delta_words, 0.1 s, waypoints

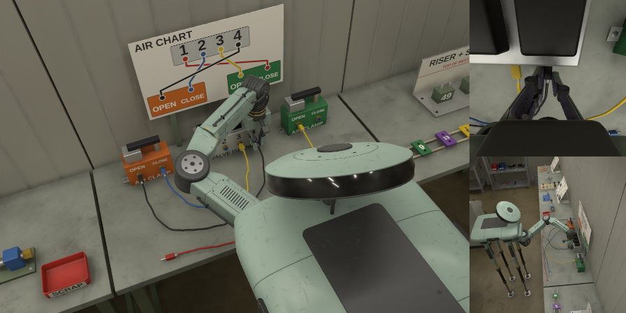R -1 1095 1079, -1 100 2, 93 0 36, 14. Base. Camera 1996, -5 73 68, 100 7 0

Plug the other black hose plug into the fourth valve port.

R right 2 near 2 tipaway 1 close 14 B500500500
